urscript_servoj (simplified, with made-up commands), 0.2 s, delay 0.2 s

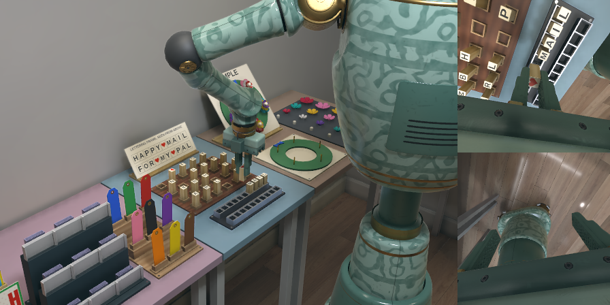R joints 9 -3 -12 85 36 -114 49, 379 -161 85, 0 0 -100, 0 -100 0, 110. L joints -26 71 -29 114 58 -60 32, 170 406 97, 0 0 -100, -44 -90 0, 15. Torso joints 538. Base. Camera -1210 314 924, 87 8 -49, 10 -99 1
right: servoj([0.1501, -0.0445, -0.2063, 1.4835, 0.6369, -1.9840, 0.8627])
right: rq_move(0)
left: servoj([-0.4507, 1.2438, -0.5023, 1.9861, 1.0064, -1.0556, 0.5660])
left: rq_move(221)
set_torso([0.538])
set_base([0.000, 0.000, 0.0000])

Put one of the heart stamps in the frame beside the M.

left: servoj([-0.4259, 1.2239, -0.5485, 1.9809, 0.9769, -1.0553, 0.4146])
left: rq_move(255)
